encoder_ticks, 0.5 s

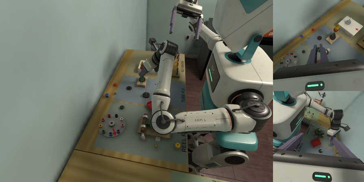R joints 95 65 -36 113 -39 90 -33, 293 -151 395, 5 78 -62, 95 16 28, 128. L joints 82 16 -57 109 -118 98 46, 487 -34 207, 49 -34 -80, -57 -82 0, 12. Torso joints 285. Base. Camera 369 649 729, 16 -71 -69, -98 -20 -2
3130,2782,1634,3336,1599,3070,1669,128,2981,2227,1399,3293,711,3168,2576,12,285,0,0,2048

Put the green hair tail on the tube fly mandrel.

3130,2782,1634,3336,1599,3070,1669,128,2988,2183,1378,3290,693,3176,2616,8,285,0,0,2048
